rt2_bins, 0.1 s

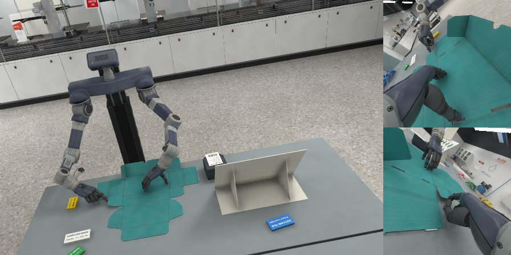R 623 -193 802, 21 27 -94, 56 76 34, 0, tips 33 78 95, 27 105 123, 5 40 64, -10 38 59, -22 37 54. L 618 128 814, 2 -5 -100, 3 100 -4, 96, tips 16 13 122, 21 -106 124, 4 -106 125, -13 -107 122, -28 -104 102. Base. Camera 2021 159 1932, -86 13 -50, 23 96 -14

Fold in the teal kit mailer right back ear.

0 128 131 134 128 128 128 255 128 128 128 128 128 128 128 128 128 128 128 128 128 128 128 128 128 128 128 128 128 0 128 128 128 128 128 128 128 128 128 128 128 128 128 128 128 128 128 128
